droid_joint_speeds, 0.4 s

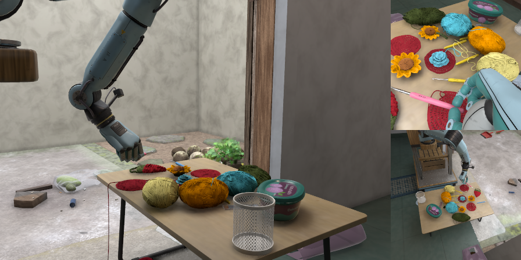R joints -16 72 40 120 69 -71 32, 661 249 78, 28 33 -90, 46 -87 -18, 0, tips 18 36 106, 19 53 108, 7 45 63, -10 43 56, -22 42 51. Torso joints 360. Camera 236 -737 349, 55 82 -17, 83 -55 0

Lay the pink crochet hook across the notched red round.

[-0.32, 0.26, -0.15, -0.02, 0.03, -0.37, 0.46, 1.00, -0.001, -0.002, 0.001, 0.000, 0.000, 0.000, 0.000, 0.000, 0.000, 0.000, 0.000, 0.000, 0.000, 0.000, 0.000, 0.000]
